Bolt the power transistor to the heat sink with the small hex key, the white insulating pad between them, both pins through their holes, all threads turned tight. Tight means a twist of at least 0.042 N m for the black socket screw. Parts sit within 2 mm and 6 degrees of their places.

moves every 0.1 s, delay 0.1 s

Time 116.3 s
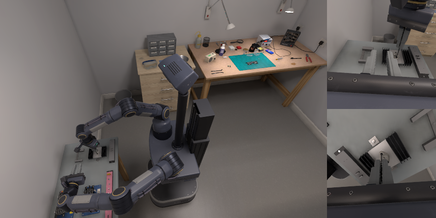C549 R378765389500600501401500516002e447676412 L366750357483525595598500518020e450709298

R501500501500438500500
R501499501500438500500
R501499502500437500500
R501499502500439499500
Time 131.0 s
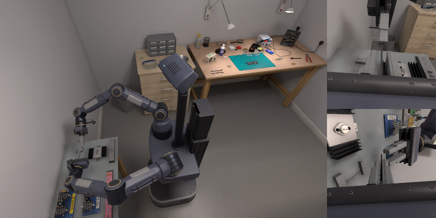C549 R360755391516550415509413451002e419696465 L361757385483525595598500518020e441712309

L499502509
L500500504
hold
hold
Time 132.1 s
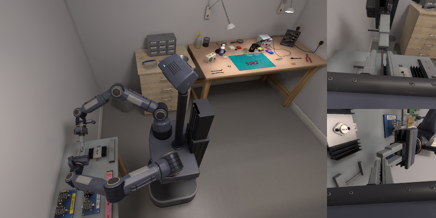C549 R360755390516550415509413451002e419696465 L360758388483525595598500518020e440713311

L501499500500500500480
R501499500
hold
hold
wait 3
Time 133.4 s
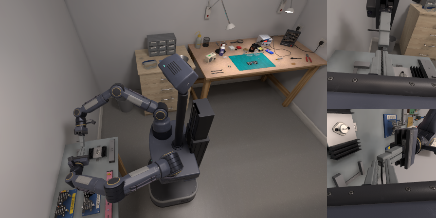C549 R360755390515550415509413451020e419695465 L360758388483525595598500518002e440713311

hold
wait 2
R499493511
R496486523 L502500500
R494478535 L502502496
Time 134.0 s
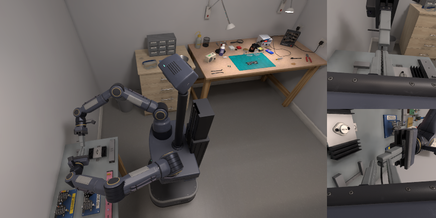C549 R360754393516550415509413451020e420695467 L360758388483525595598500518002e440713310

R494473539 L502505492499500500500
R494469537 L499511490495500499500
R495467533 L495517491489500498500
R497471525 L489521496483500497500
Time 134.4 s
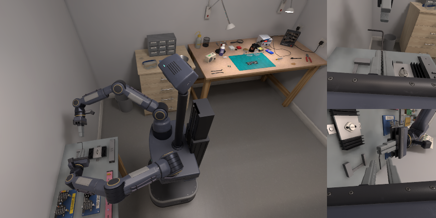C549 R357743408515550415509413451020e423692472 L360761385483530594598500518002e439713311

R498478517 L485523500478500496500
R499487508 L483524503476500496500
R501495503 L484523503476500496500
L487523502480500497500
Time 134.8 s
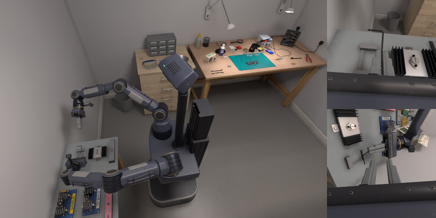C549 R356735414515550415509413451020e424692473 L353771385486557581598500517002e434710326

L491522501486499498500
L496520500492499499500
L499514500
L501509500
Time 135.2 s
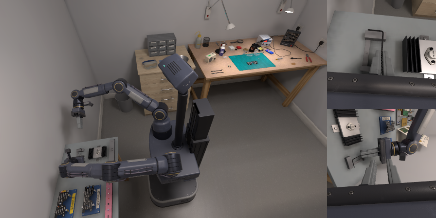C549 R356735414516550415509413451020e424692473 L350779385487571570598500518002e431713333

L501505499
hold
hold
hold
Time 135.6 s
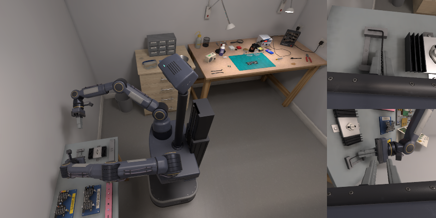C549 R356735414516550415509413451020e424692473 L350782385487571570598500518002e431714333

L501499500500500500518
hold
hold
hold
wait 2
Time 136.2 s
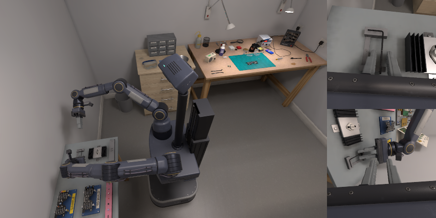C549 R356735414516550415509413451020e424692473 L350782385487571570598500518020e431714333

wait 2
L502495496
L503489491
L504481485
L505475482
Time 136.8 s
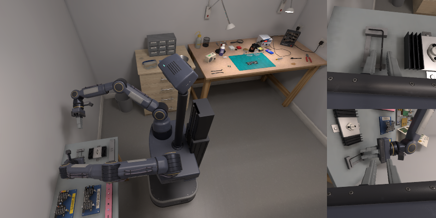C549 R356735414516550415509413451020e424692473 L350778382487571570598500518020e432711331

L505466480
L505460480
L504464484
L503473488
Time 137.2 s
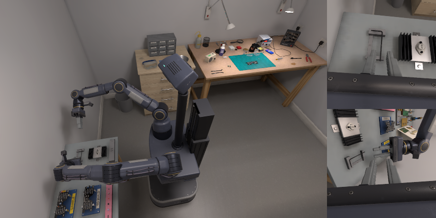C549 R356735414516550415509413451020e424692473 L352764375487571570598501518020e436703328

L502486494
L502494497
hold
hold
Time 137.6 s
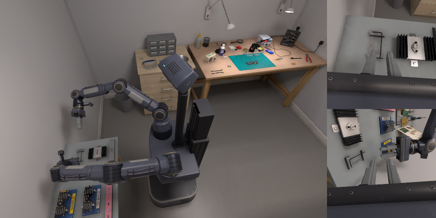C549 R356735414516550415509413451020e424692473 L352760373487571570598500518020e436702327

hold
hold
hold
hold
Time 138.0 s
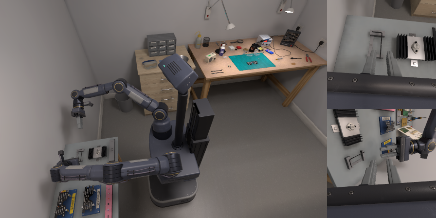C549 R356735414516550415509413451020e424692473 L352760373487571570598500518020e436702327

hold
hold
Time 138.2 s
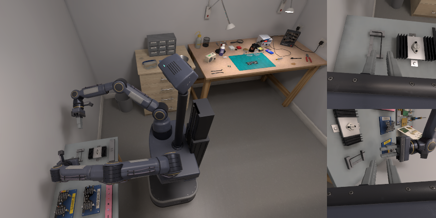C549 R356735414516550415509413451020e424692473 L352760373487571570598500518020e436702327

L501499500
done
